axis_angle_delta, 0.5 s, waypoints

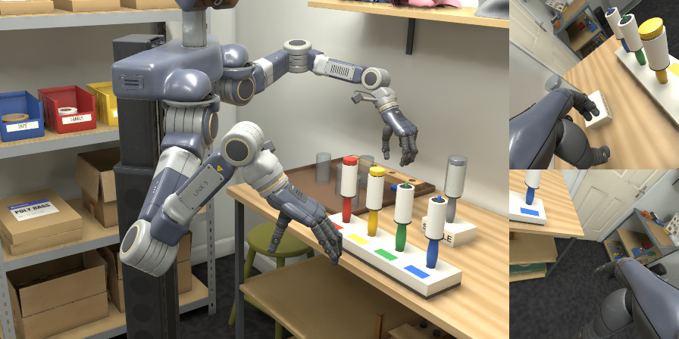R 363 -435 217, 0 0 -100, 100 0 0, 96, tips 15 -12 123, 21 106 124, 4 106 125, -13 107 122, -28 104 102. L 556 208 199, 0 -1 -100, -72 69 0, 49, tips 15 -15 124, 24 -78 125, 6 -79 125, -10 -40 66, -22 -39 60. Base. Camera 454 -1413 731, -18 92 -34, 98 19 1

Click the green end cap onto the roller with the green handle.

right position: 0.0 0.0 0.0; rotation: 0.65 0.74 0.15 0.1
left position: 3.4 11.7 -6.6; rotation: 0.01 -0.01 1.00 34.0; gripper: 4.9; thumb: 0.0 0.0 0.0; index: 0.0 0.0 0.0; middle: 0.0 0.0 0.0; ring: 0.0 0.0 0.0; little: 0.0 -0.1 -0.1
base: 0.0 0.0 0.0
